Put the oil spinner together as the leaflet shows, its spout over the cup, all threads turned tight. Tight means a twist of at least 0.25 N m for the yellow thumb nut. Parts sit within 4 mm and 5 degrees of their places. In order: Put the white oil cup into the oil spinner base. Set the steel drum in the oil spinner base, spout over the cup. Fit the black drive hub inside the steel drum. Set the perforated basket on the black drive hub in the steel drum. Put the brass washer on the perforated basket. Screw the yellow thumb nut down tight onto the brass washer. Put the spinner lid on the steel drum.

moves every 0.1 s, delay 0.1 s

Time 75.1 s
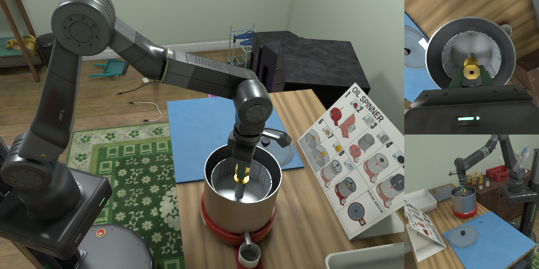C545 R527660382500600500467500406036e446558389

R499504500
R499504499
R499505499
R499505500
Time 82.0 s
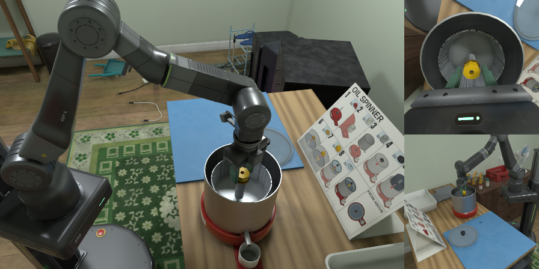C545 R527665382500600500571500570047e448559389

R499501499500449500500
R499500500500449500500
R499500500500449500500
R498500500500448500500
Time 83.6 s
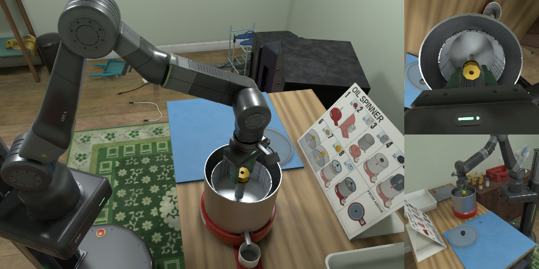C545 R527665382500600500429500430047e448559389

R499500500500466500500
R499500500500487500500
hold
R498501499500500500460
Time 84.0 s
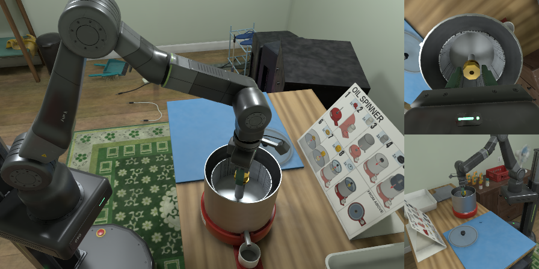C545 R527665382500600500462500407047e448560389

R498500499500500500460
R499500500500500500460
hold
R499501500500501500460
hold
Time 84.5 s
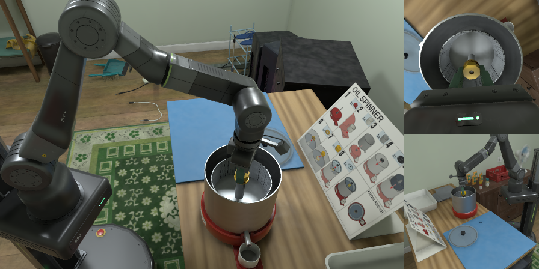C545 R527665382500600500462500408036e448560389

hold
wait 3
R499501499500521499500
R499501499500543499500
R499501499500551500500
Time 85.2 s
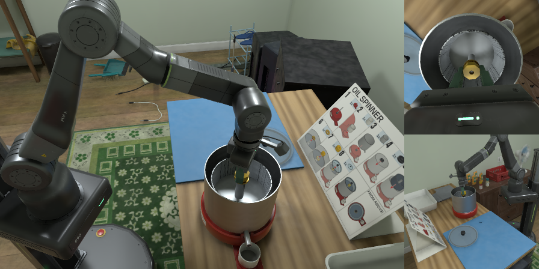C545 R527665382500600500442500418036e448559389

R499501499500552500500
R499501500500552500500
R499501500500551500500
R499501500500551500500
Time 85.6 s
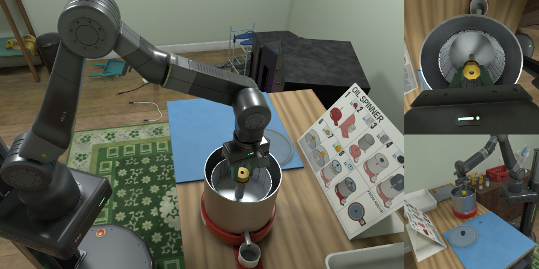C545 R527665382500600500404500474036e448559389

R499501499500552500500
R499501499499552500500
R499501499499551500500
R499501499500551500500
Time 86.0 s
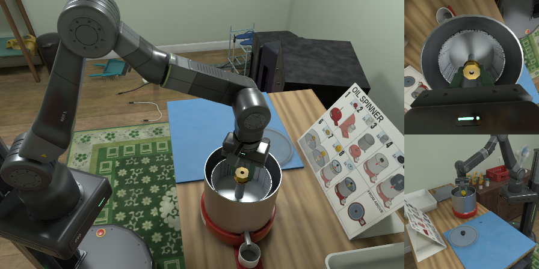C545 R527665382500600500413500549036e448559389

R499501499500552500500
R499501499499552500500
R499501499500551500500
R499501499500551500500
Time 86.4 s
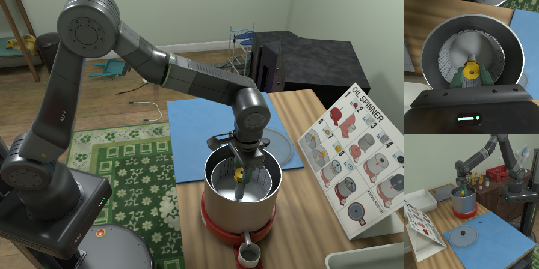C545 R527665382500600500473500596036e448559389

R499501499500552500500
R499501499500552500500
R499501499500551500500
R499501499500551500500
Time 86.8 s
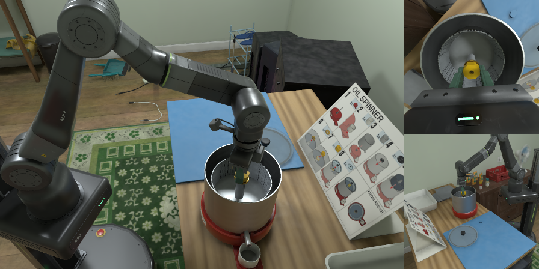C545 R527665382500600500549500587036e448559389

R499501499500552500500
R499501499500552500500
R499501499500551500500
R499501499500551500500
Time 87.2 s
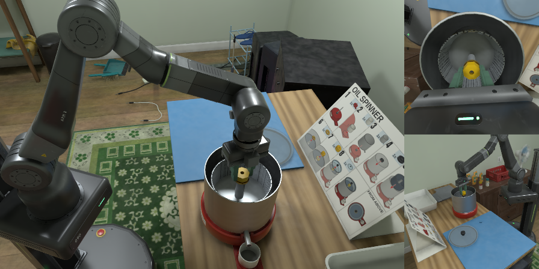C545 R527665382500600500599500517036e448559389

R499501499500552500500
R499501499500552500500
R499501499500551500500
R499501499500551500500
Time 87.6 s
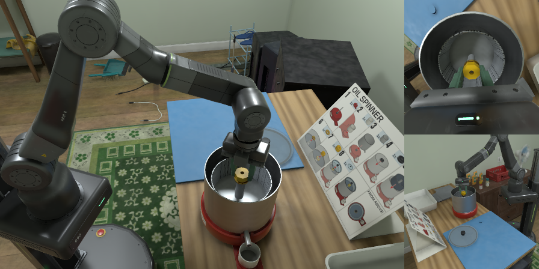C545 R527665382500600500587500451036e448559389

R499501499500548500500
R499501499500530500500
R499501499500511500500
hold
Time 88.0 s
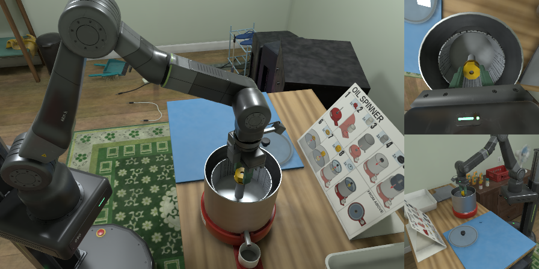C545 R527665382500600500539500408036e448560389

hold
R499501499500499500511
hold
hold
hold
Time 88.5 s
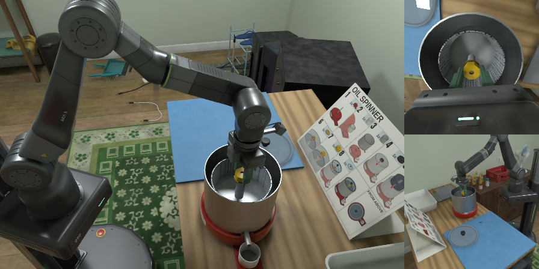C545 R527665382500600500538500408036e448560389

hold
hold
R498500500500496500500
R498500500500478500500
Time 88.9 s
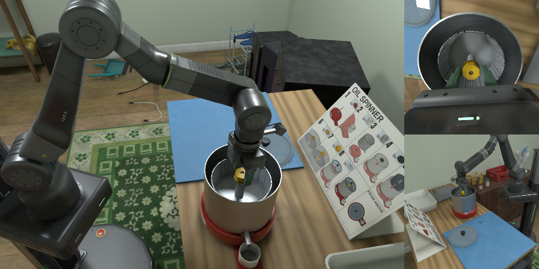C545 R527665382500600500541500409047e448560389

R499500500500459500500
R499500500501450500500
R499500500501449500500
R499501499500449500500
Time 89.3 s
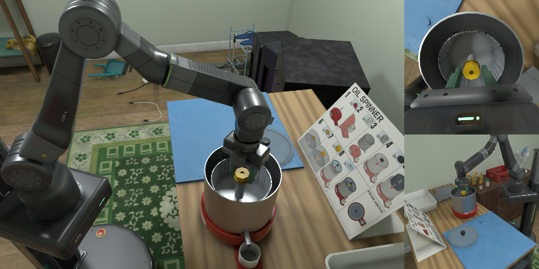C545 R527665382499600500585501447047e448560389

R499501499500448500500
R498500500500448500500
R499500500500449500500
R499500500500449500500
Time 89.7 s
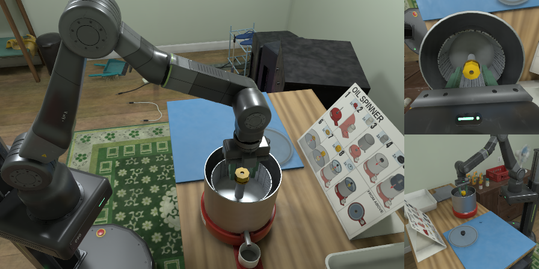C545 R527665382500600500597500523047e448560389

R499501499501449500500
R498500499501448500500
R499500499500448500500
R499500500500449500500
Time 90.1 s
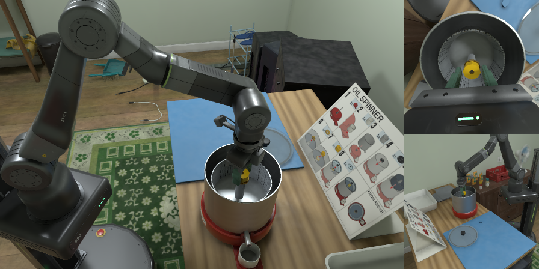C545 R527665382500600500552500585047e448560389

R499501500500449500500
R499501500500449500500
R498500500500448500500
R498500500500448500500
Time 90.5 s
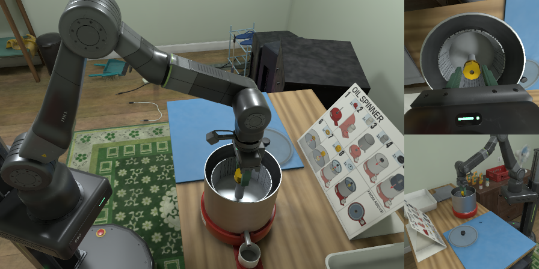C545 R527665382500600500477500597047e448560389

R499500499500449500500
R499501499500449500500
R499501500501449500500
R499500500501448500500
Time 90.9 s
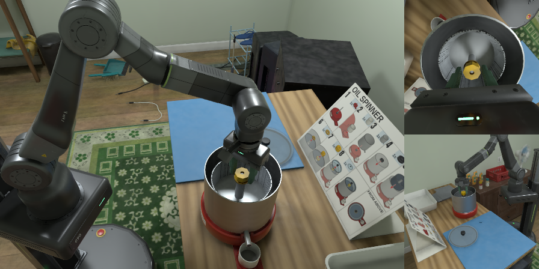C545 R527665382500600500415500553047e448560389

R499500499500448499500
R499500499500449499500
R498500500500449500500
R499500500500449500500
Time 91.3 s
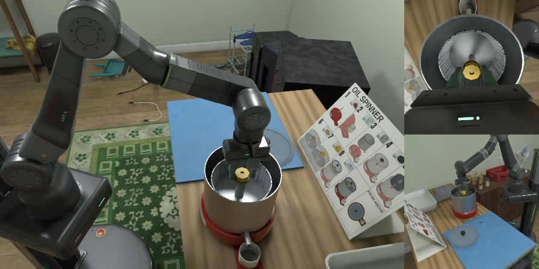C545 R527665382500600500403500477047e448559389

R499501500500448500500
R499501499500448500500
R499500499500452500500
R499500500500471500500
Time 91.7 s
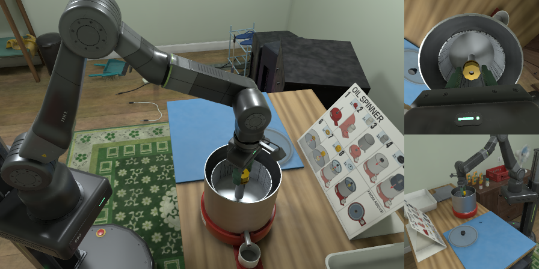C545 R527665382500600500447500415047e448560389

R498500500500490500500
hold
R499500499500500499460
R499501500500500499460
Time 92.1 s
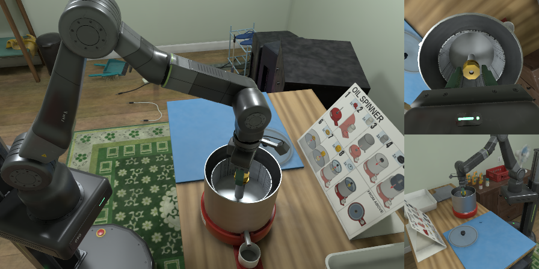C545 R527665382500600500462500407047e448560389

R499501500500500500460
R499500500500501500460
R499500499500501500490
R499500499500500500490
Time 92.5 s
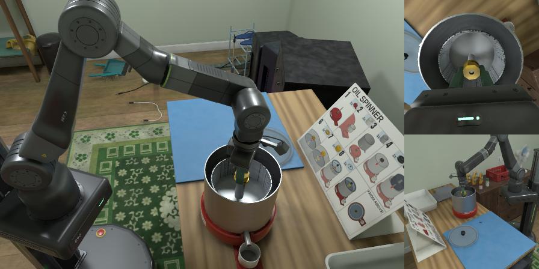C545 R527665382500600500462500408036e448559389

R499500499500500500490
hold
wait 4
R499500499500522500500
R499500499500543500500
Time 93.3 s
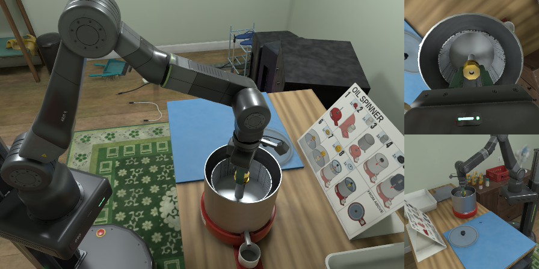C545 R527665382500600500458500409036e448560389

R499500499500551500500
R499500499500552500500
R499500499500552500500
R499500499500551500500
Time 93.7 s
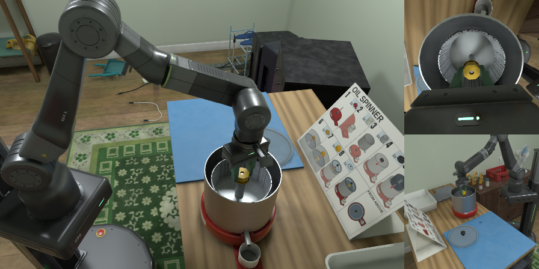C545 R527665382500600500407500464036e448560389

R499500499500551500500
R499500499500552499500
R499500499500552499500
R499500499500552500500
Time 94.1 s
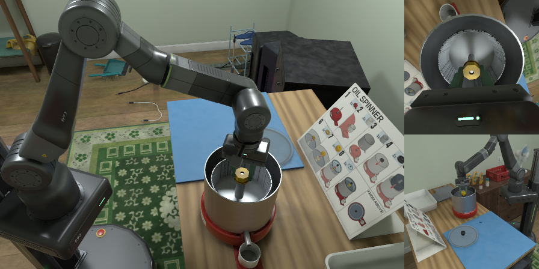C545 R527665382500600500409500540036e448560389

R499500499500552500500
R499500499500551500500
R499500499499551500500
R499500499499552500500
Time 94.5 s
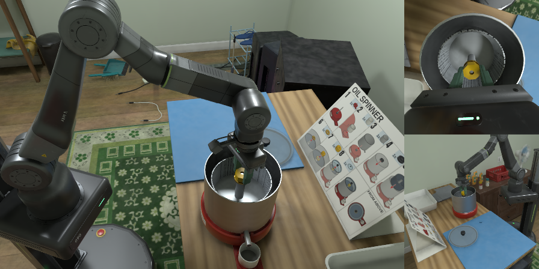C545 R527666382500600500473500596036e448560389

R499500499500552500500
R499500499500551500500
R499500499499551500500
R499500499499552500500
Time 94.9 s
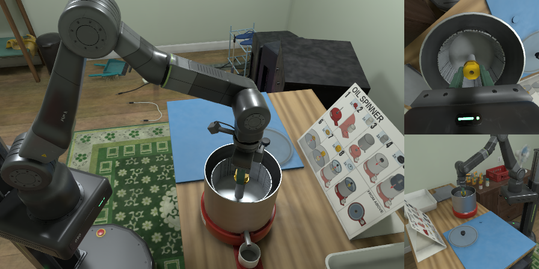C545 R527666382500600500540500592036e448560389

R499500499500552500500
R499500499500551500500
R499500499500551500500
R499500499500552500500
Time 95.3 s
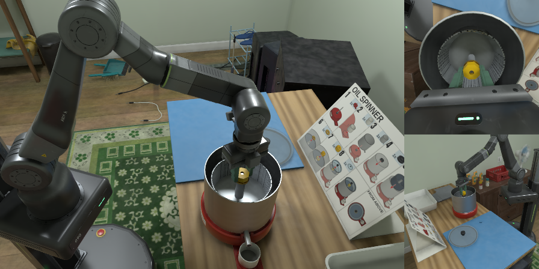C545 R527666382500600500593500536036e448559389

R499500499500552501500
R499500499500551501500
R499500499500551500500
R499500499500552501500
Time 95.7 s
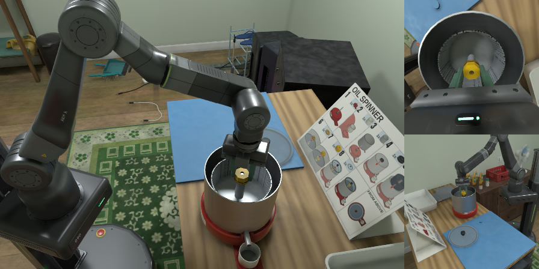C545 R527666382500600500592500460036e448560389

R499500499500552501500
R499500499500548500500
R499500499500530500500
hold
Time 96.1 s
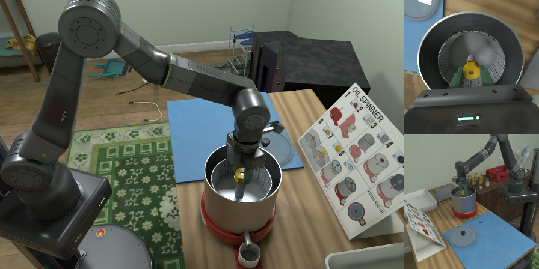C545 R527666382500600500542500409036e448560389

hold
hold
R499500499500500500511
hold
hold
